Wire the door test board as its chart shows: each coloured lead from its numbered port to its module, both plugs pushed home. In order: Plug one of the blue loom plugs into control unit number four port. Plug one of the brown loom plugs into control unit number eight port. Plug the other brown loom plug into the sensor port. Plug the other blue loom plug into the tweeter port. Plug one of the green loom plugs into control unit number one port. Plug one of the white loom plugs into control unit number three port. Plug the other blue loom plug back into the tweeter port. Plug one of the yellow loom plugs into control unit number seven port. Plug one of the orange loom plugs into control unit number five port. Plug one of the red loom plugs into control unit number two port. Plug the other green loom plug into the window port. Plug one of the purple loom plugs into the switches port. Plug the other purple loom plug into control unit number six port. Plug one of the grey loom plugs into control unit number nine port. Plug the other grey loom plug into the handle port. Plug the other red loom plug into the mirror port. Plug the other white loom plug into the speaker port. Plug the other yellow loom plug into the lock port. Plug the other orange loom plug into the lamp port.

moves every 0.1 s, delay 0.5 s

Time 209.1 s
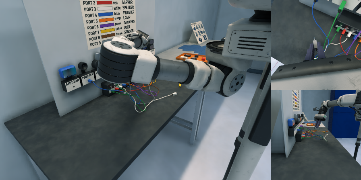C528 R480583438453588502503500600012e488529348

R540497555501514499500
R540497555500514500500e511500556
R539497555500513500500e515499554
R538497555501512500500e519500553
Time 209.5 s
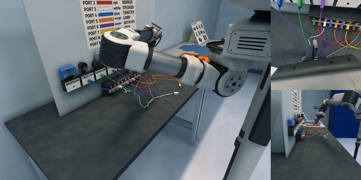C528 R497579459456588514532501595012e485526368

R536498557501510499500e523502553
R533499558501506500500e527503553
R529500559501503500500e531506553
R525502560e534507550
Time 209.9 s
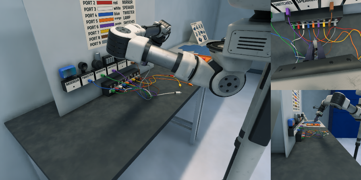C528 R513577483460589523551500586012e488525393

R517504558e534509544
R509507553e532510537
R497511544
R487515535
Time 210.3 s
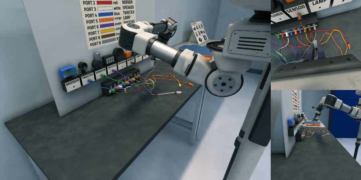C528 R528577506463589529562500578012e497526415

R483515524
R484512516
R488508509
R492505505
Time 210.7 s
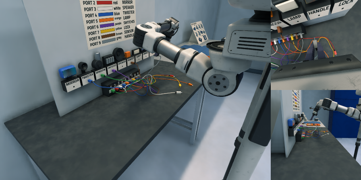C528 R535578530464589529563500578012e510529435

R495502502
R497500501
hold
hold
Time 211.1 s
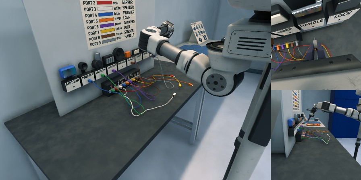C528 R530584541464588530563500578012e515535441

hold
R495500507
R490501512500499500500e508500507
R490501512
